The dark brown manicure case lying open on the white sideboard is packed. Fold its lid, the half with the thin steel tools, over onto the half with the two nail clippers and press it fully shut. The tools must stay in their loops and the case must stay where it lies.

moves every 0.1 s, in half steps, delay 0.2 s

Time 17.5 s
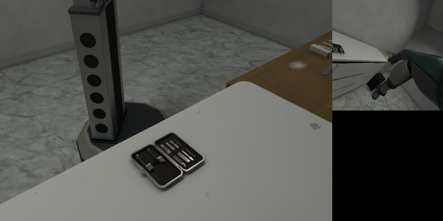C537 R444555433489588453472452417096t515488623i521606624m504606625e446439454

hold
R502504489500498500500
R507512471500496500500
R514520451500494497500
R520526435500492497500
R525526424500490497500
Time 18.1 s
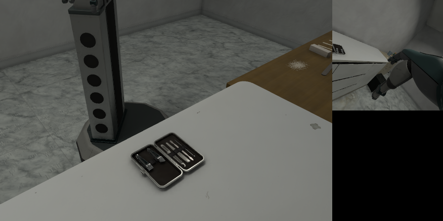C537 R446558427491588453474452416096t515488623i521606624m504606625e448440453

R531524415499490496500
R536522412499490496500
R540520414502488496500
R544516416502488496500
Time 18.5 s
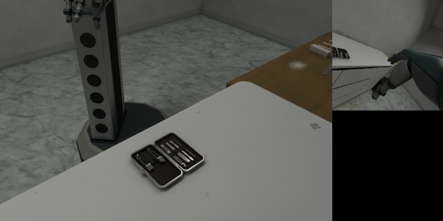C537 R452563409497588453479453414096t515488623i521606624m504606625e455443451

R548510415499490496500
R551508416499490496500
R553506419500488497500
R558502423500488497500
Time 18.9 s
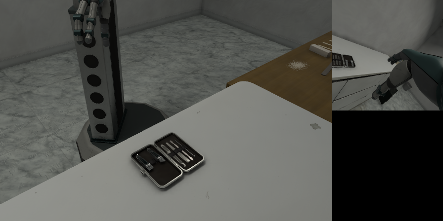C537 R462566391503588453485454412096t515488623i521606624m504606625e462445449

R562496425500490497500
R561494430500490497500
R555494439500492497500
R547494455500494497500
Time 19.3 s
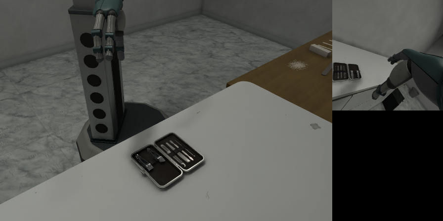C537 R475566374509589455491455411096t515488623i521606624m504606625e469448448

R536494468500496497500
R522494482
R508498494500498500500
hold
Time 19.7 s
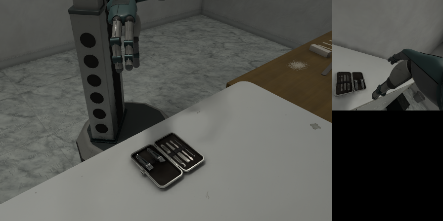C537 R483565367512589456493456410096t515488623i521606624m504606625e473449447

R500500500
hold
R500506500
R500520500e500520500
R500536500e500536500
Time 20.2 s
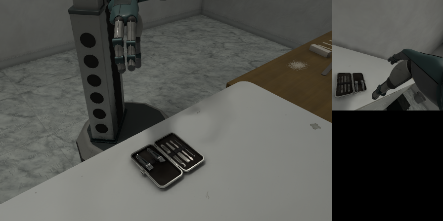C537 R483566367512589456494456410096t515488623i521606624m504606625e473450447

R501546502e500546500
R500546500e500546500
R500540500e500540500
R500524500e500524503
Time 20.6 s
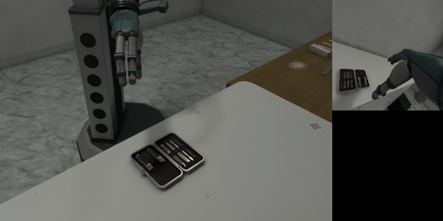C537 R483575367512589456494456410096t515488623i521606624m504606625e473459447

hold
hold
R500498500
hold
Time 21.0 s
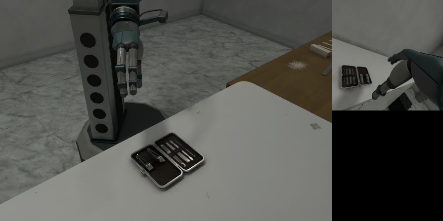C537 R483578367512589456494456410096t515488623i521606624m504606625e473462447

hold
Rt500499500i500501500
Rt500494498i500507497m500504498
Rt500486493i500516491m500512493
Rt500481488i500520487m500517489
Rt502482486i500519485m500516488
Rt499489490m500512490
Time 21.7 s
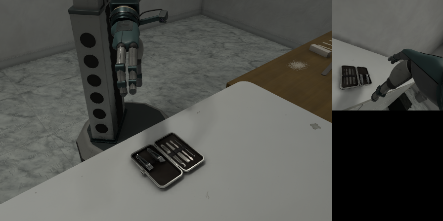C537 R483578367512589456494456410096t515479619i521614620m504614621e473462447

Rt500494494m500508493
Rt498498497
Rt500499498
R503506493504498502500t500504504i500494504m500495504
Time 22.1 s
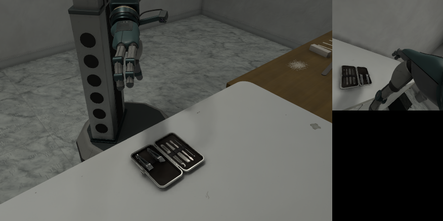C537 R483578367512589456494456410096t515464607i521629607m504629609e473462447

R512520479512496506500i500494505m500495504
R522532465521492510500m500495504
R529536458527490510500t500503503i500496503m500496504
R533534460529488514500t500503503i500496504m500496504
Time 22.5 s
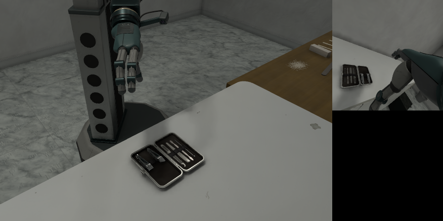C537 R484580365511591459496460409096t515466609i521625610m504626611e473463447

R535530466529486514500t500504503m500496503
R534522472529486514500t500504502i500498502
R533514477531484513500m500499500
R533508484531484513500i500496502m500498501
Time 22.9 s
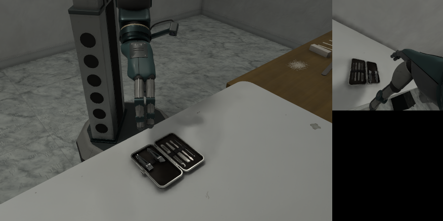C537 R492589356504598483509483402096t515471613i521621615m504621616e478472445

R533502491531484513500t500499500i500499500m500500501
R529498497527484510500t500499500i500498501
R524494500521488510500t500506503i500495502m500497501
R517494503516492506500t500501500i500501500m500499500
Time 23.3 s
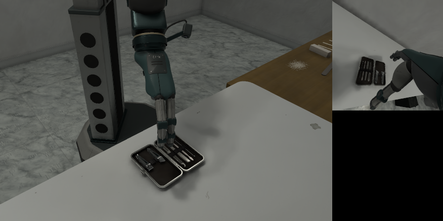C537 R498590354494600506522507403096t515473614i521618616m504620617e481479445

Ri500503498m500501499
Rt500498499i500504498m500502499
R501500502
hold
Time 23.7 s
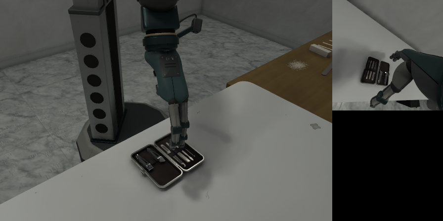C537 R501589355490598515526517405096t515474615i521619616m504620617e482481444

Rt504498501i503507497
Rt505506505i505517488
Rt503506505i505517488
Rt497506504i503514488
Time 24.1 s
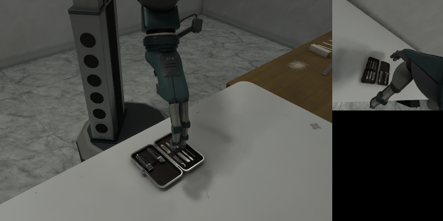C537 R501589355491599514526516405096t517473615i523624614m504620616e482481444

Ri501509491
hold
hold
hold
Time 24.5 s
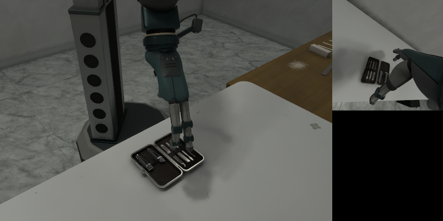C537 R501589355491599514526516405096t516480620i527642599m504620616e482481444

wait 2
R503508500496496501500
R507516500491494501500
R510520500490492502500
R510520500488492501500
